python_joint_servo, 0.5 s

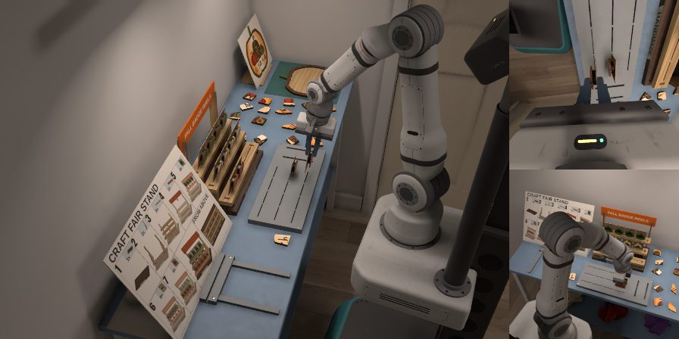R joints 24 8 135 3 32 -124, 397 -143 904, 8 0 -100, 99 13 8, 12. Torso joints 440. Camera 1 1181 2010, 31 -69 -65, -92 -40 -1
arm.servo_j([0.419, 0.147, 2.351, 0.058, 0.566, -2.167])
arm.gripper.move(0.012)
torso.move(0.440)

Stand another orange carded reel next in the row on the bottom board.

arm.servo_j([0.301, 0.168, 2.114, 0.031, 0.780, -2.023])
arm.gripper.move(0.000)
